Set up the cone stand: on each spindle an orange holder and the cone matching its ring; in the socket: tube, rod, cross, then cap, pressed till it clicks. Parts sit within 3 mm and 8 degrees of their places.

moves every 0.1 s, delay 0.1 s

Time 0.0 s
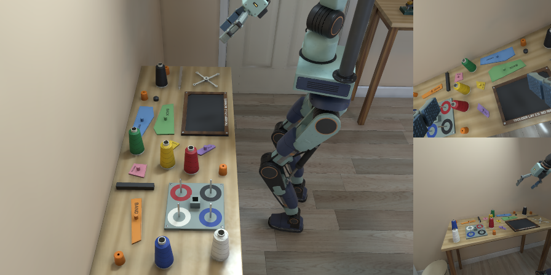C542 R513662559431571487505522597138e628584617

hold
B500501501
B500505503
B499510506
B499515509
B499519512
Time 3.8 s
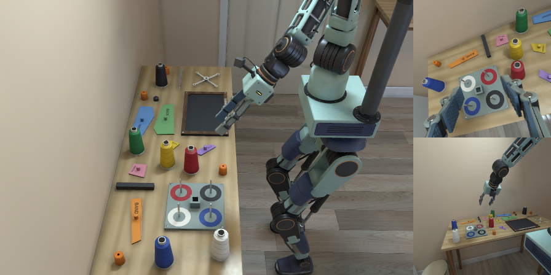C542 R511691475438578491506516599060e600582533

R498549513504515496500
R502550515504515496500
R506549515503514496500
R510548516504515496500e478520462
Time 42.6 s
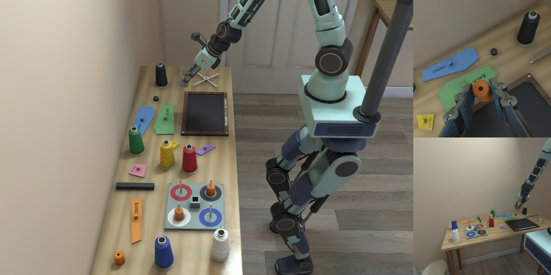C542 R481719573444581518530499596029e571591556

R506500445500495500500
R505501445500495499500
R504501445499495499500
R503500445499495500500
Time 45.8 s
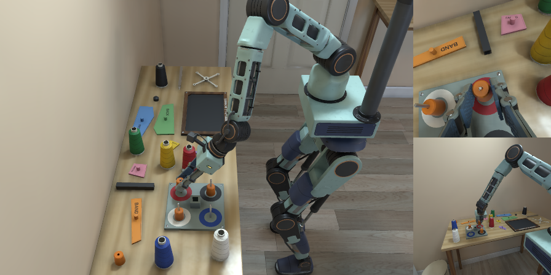C542 R480749467442581502503500600029e541619511

R501515500
R500510500
hold
hold
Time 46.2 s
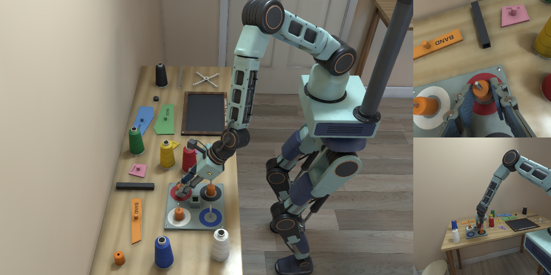C542 R480753467441581502503500600029e539622509

R500502500500500500515
hold
hold
R500499501
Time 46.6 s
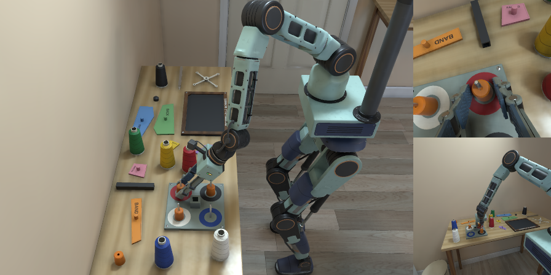C542 R480754467441581502503500600044e539623509

R501497501
R502488500
R505477499
R508463499500499501500
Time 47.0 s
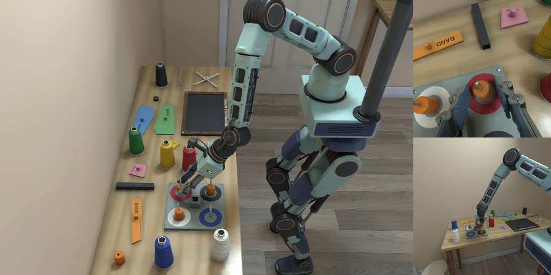C542 R480750467441581502502500600044e540621510

R508454497500497501500
R505450490500493502500
R499451483499489504506e523473516
R490460472498488505500
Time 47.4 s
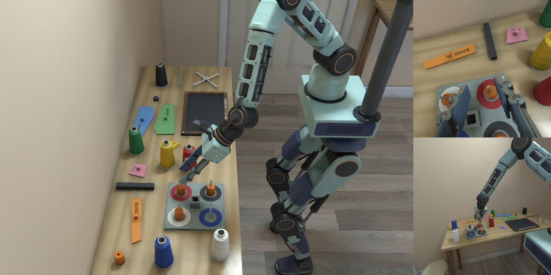C542 R483730464439579496494500600044e550608514

R480471464498487505500
R473486456498486505500
R469499455498486505500
R467510457498486506500
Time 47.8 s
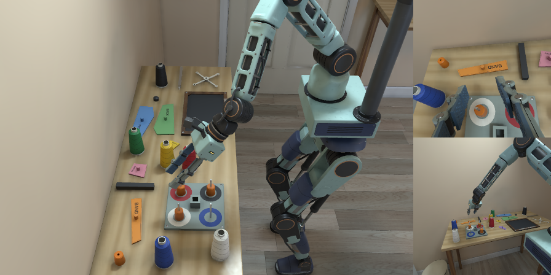C542 R474719448436574482475502597050e552606516

R466515457497486506500
R467519459497486506500
R467521461497486506500e472540491
R467524461497486506500e471546494
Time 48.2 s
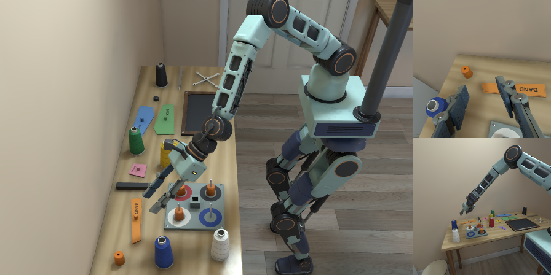C542 R459726429435568466455501589050e542619510

R468526463497486505500
R470529466498489504500
R474528472498492504500
R483525480
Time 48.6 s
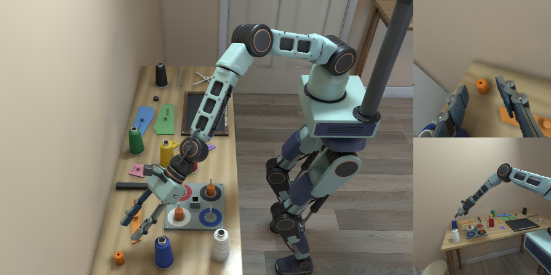C542 R446737414438563453440500580050e532638504

R489520490499498501500
R495511496
hold
hold
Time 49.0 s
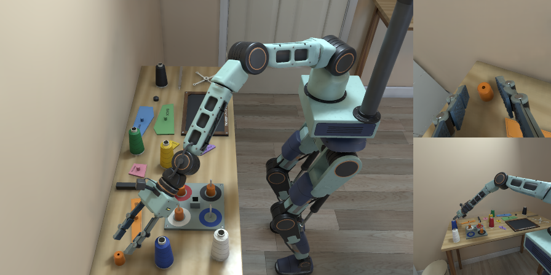C542 R442744410439562451437500578050e530650500

hold
hold
hold
R497510497
R494519494501500501500
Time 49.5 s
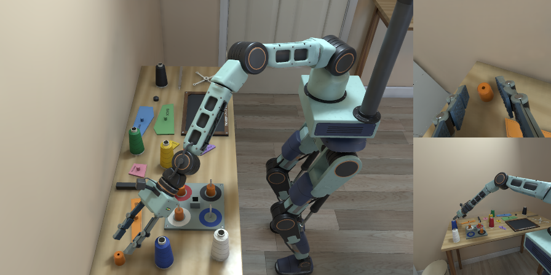C542 R442744410439561450437500578050e530650500

R494522493
R494518494
R495514496
R496510497
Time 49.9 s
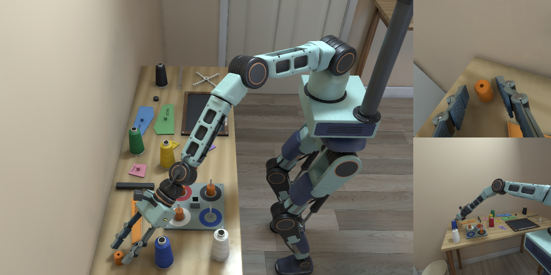C542 R439753407438562451437499578050e530661495

R497507498
R499507499
R499504499
hold
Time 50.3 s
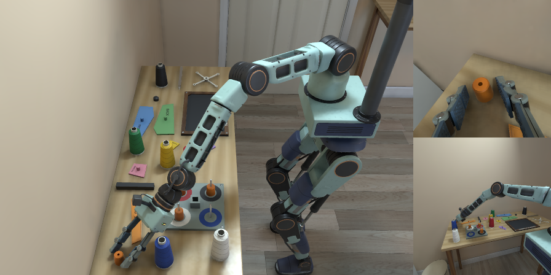C542 R438756406438561451437499578050e531664494

hold
R500500501500500500460
R499500501500500500460
R499500500500500500460
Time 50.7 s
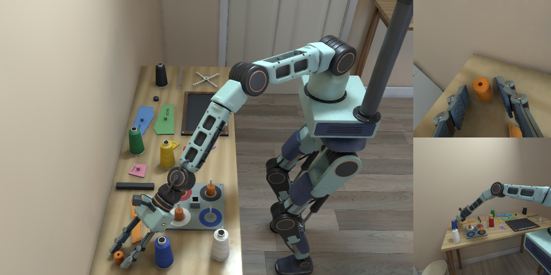C542 R438756406438561451437499578045e531664494

R500501499500500500460
hold
hold
hold
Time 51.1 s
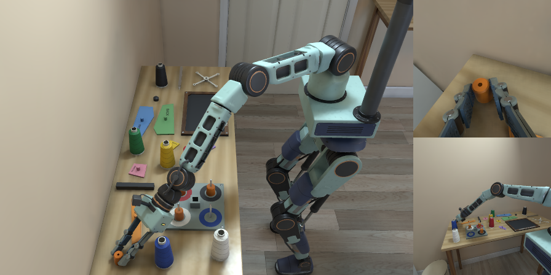C542 R438756406438561451437499578029e531664494

hold
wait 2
R500493501
R501483501
R503468502500502500500
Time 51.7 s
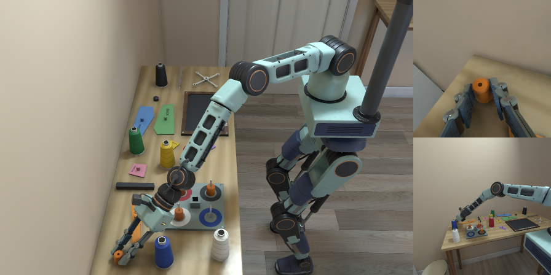C542 R438754406438561451437499578029e531663494

R508460504500503499500
R516456509500504499500
R525457514500506500500
R533463518500507500500
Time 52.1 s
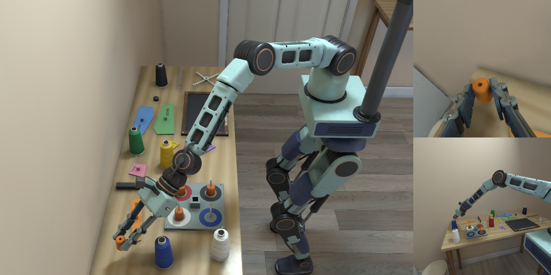C542 R443737409436561454441500581029e534647495

R539472520501506500500
R543481523501506500500
R546487525500507499500
R547492525500507499500
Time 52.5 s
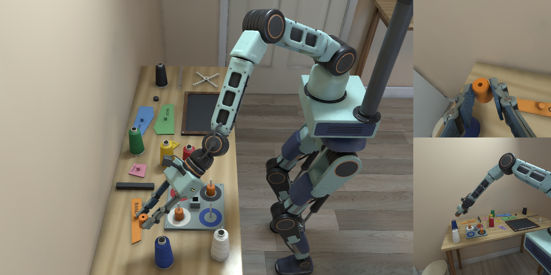C542 R460725418431561460449499586029e539627503

R547497525500507500500
R547501525500507500500
R547503525501507499500e513485502
R548505525501507499500
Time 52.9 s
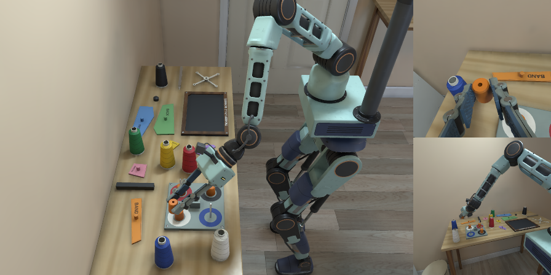C542 R481724429428561467459500591029e546616507

R547508525500507500500
R543512522500506500500
R536515519501504499500
R525517512501502499500
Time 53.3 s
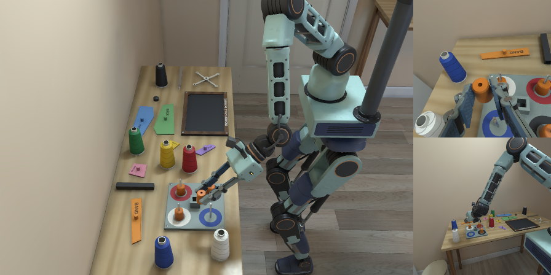C542 R500728440425561474467500594029e550611506

R513516506500501500500
R505511502
hold
hold
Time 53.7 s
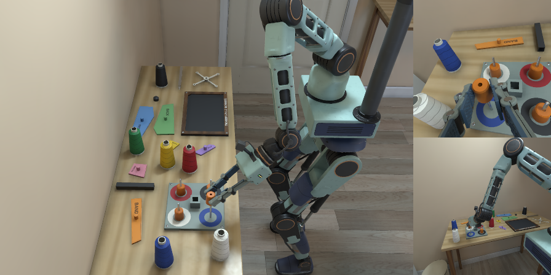C542 R505734442425561475468500595029e550614502

hold
R499503500
R500506500501500500500
R500508500
R500510500
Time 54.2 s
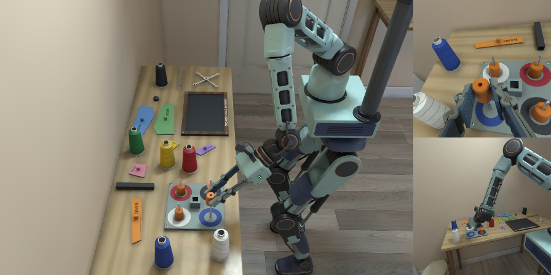C542 R505735442425562475468499595029e549615502

R500514501
R500518501
R500522500
R500526500
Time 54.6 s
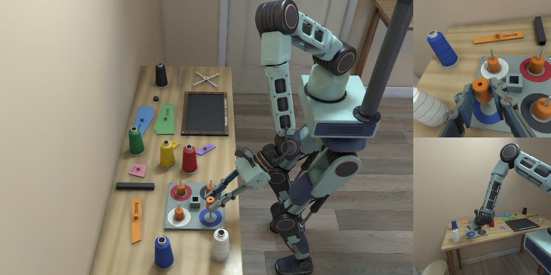C542 R505742442425562475468499595029e545622498

R500526500e488525491
R501522500
R500515500
R500509500
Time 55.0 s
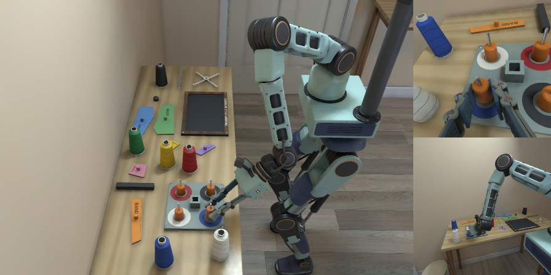C542 R505751442425562476468499595029e542630495

R501505500
hold
hold
R501502500500500500515
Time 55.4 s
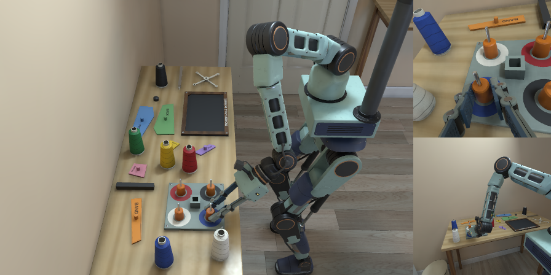C542 R505754442425561475468499595029e541632494

hold
hold
R499499500
hold
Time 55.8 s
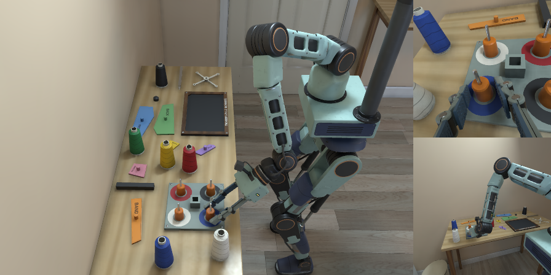C542 R505754442425561475468499595044e541633494

hold
R504495501
R511487504
R516477505
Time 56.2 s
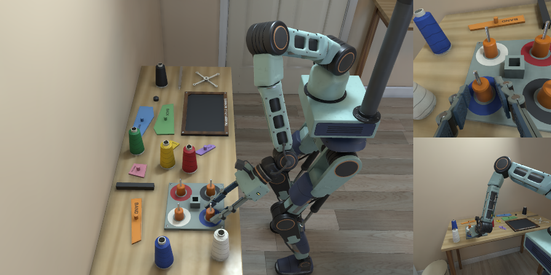C542 R506752443425561475468499595044e541632494

R518469503501499499500
R510465496502499497500
R495465484502498496500
R479469474503496494524
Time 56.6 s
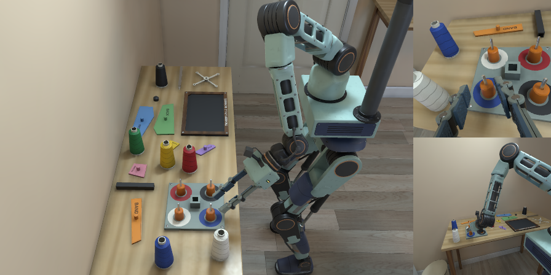C542 R512739442427564475467499594044e548619498

R469474469503495493500
R464478467503495492500e500494511
R463482466503496492500e494502506
R462484465503495493500
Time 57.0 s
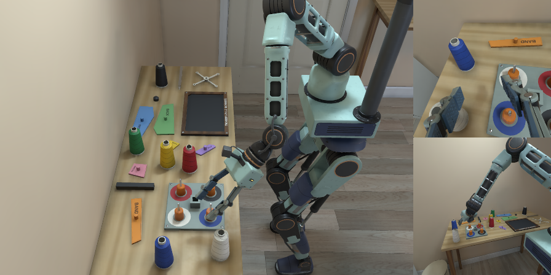C542 R498728428436572474460498592068e551612504

R461486466503494493500
R461490467502495493500
R463496469502496494500
R471503476501497497500
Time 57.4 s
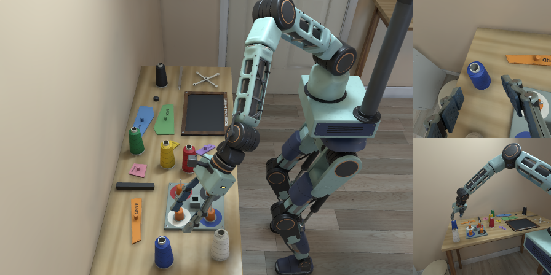C542 R481722413446580472454500589068e545618503

R481510485500498499500
R491510493
R497506498
hold
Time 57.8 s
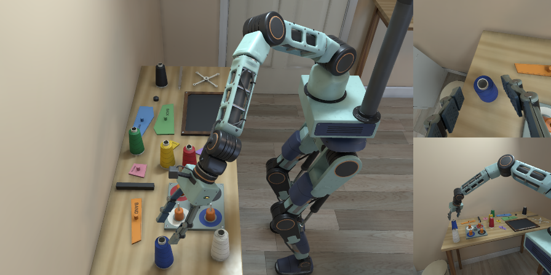C542 R474725407449581472452500588068e539629500

hold
hold
R497512498
R493523496
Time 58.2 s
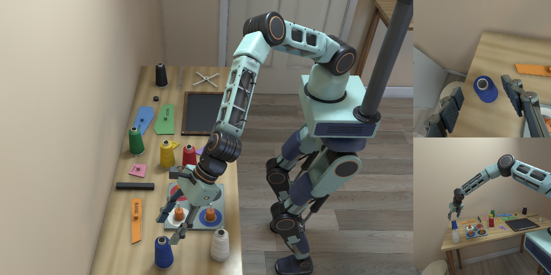C542 R473726407448581471452500588068e539630499

R492528495e493522491
R492525495500500501500e494521492
R495519497
R497513498
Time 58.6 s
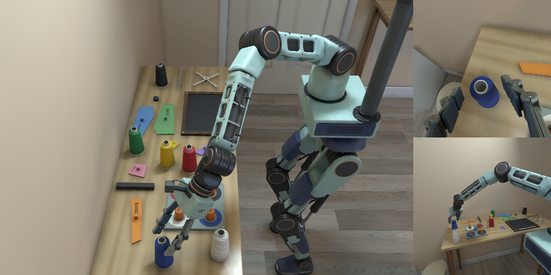C542 R470737405448581472452500588068e537639496

R498509498
R497507499
R498504500
hold
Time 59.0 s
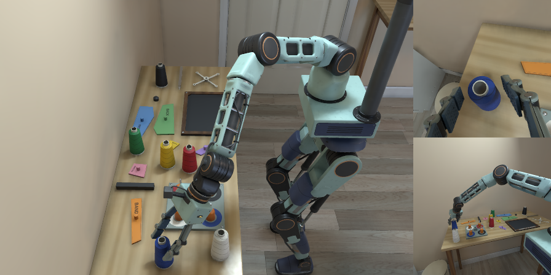C542 R469740405448581472452500588068e536641495

hold
R500500500500500500460
R500500500500500500460
R500501500500500500460
R500501500500500500460
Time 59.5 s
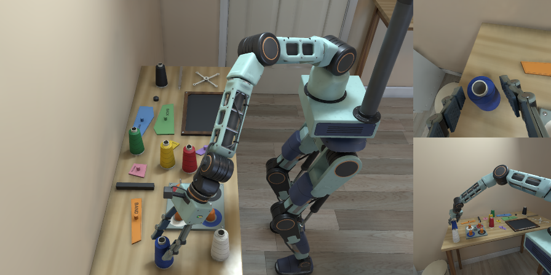C542 R469740405448580472452500588058e536641495

R500500500500500500460
R500500500500500500490
R500500500500500500490
R500500500500500500490
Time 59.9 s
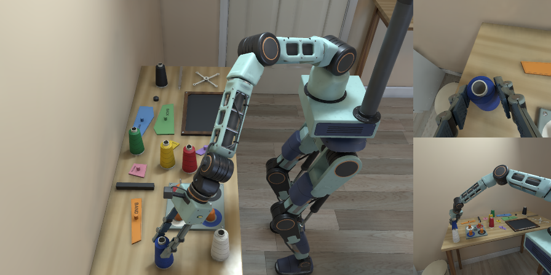C542 R469741405448580472452500588044e536641495

hold
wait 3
R500492500
R502483502
R509474510
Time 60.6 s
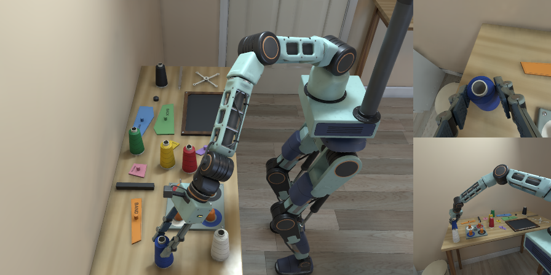C542 R469737405448580472452500588044e537639496

R517470519
R525470527
R530474533
R533478536e518459526
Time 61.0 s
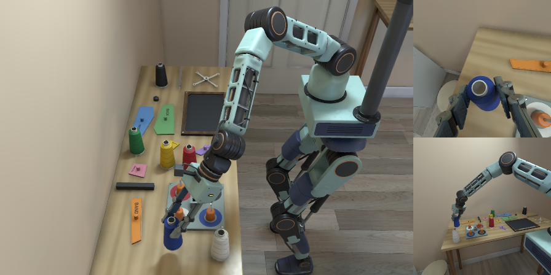C542 R479725416448580471452500588044e543621504

R534480537
R534482536
R534483536
R532487535
